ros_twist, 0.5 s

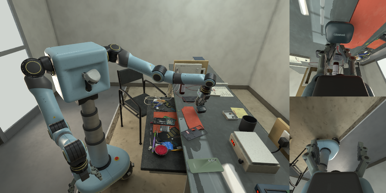R 513 -241 34, -1 0 -100, 0 -100 0, 104. L 535 584 132, -28 16 -94, -47 -88 -1, 11. Camera 1007 -306 732, -66 56 -49, 65 76 -1

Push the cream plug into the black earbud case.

right_twist: {linear: {x: 0.000, y: 0.000, z: 0.000}, angular: {x: 0.00, y: 0.00, z: 0.00}}
right_gripper: {position: 0.104}
left_twist: {linear: {x: 0.000, y: 0.001, z: -0.016}, angular: {x: -0.08, y: -0.41, z: 1.05}}
left_gripper: {position: 0.000}
